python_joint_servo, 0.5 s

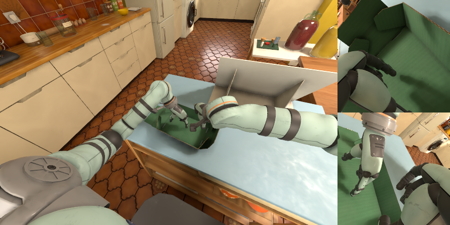R joints 88 29 -78 105 66 -78 91, 472 91 118, 6 5 -100, 82 57 8, 30, tips 13 10 91, 13 69 91, 5 37 63. L joints 37 30 -12 93 107 -116 -18, 484 179 23, 0 4 -100, -3 100 4, 54, tips 13 10 103, 15 -77 106, 5 -37 62. Torso joints 222. Base. Camera 147 38 542, 56 33 -76, 44 -90 -7
right.servo_j([1.543, 0.513, -1.354, 1.841, 1.149, -1.369, 1.593])
right.gripper.move(0.030)
right.move_thumb(0.013, 0.010, 0.091)
right.move_index(0.013, 0.069, 0.091)
right.move_middle(0.005, 0.037, 0.063)
left.servo_j([0.638, 0.532, -0.207, 1.626, 1.871, -2.027, -0.318])
left.gripper.move(0.054)
left.move_thumb(0.013, 0.010, 0.103)
left.move_index(0.015, -0.077, 0.106)
left.move_middle(0.005, -0.037, 0.062)
torso.move(0.222)
base.move(0.000, 0.000, 0.000)

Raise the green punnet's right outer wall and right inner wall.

right.servo_j([1.644, 0.444, -1.390, 1.856, 1.423, -1.667, 1.992])
right.move_middle(0.005, 0.037, 0.062)
left.servo_j([0.617, 0.675, -0.054, 1.712, 1.972, -1.994, -0.143])
left.gripper.move(0.059)
left.move_index(0.013, -0.089, 0.104)
